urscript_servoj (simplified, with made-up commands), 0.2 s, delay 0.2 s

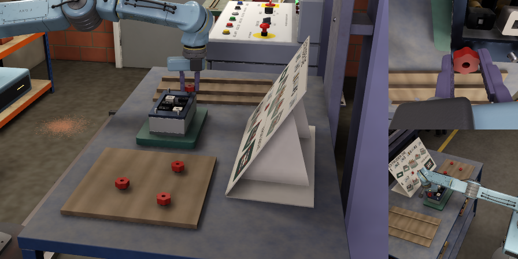R joints -12 77 -45 28 12 100 36, 785 40 102, 1 -3 -100, -96 -28 0, 29. Torso joints 576. Base. Camera 1025 -1316 615, -16 89 -43, 98 18 0
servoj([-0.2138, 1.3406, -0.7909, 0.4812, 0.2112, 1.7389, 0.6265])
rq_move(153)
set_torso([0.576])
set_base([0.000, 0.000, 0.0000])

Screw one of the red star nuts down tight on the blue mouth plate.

servoj([-0.1828, 1.3821, -0.8912, 0.4009, 0.2722, 1.8334, 1.4221])
rq_move(255)
set_base([0.000, 0.000, 0.0001])
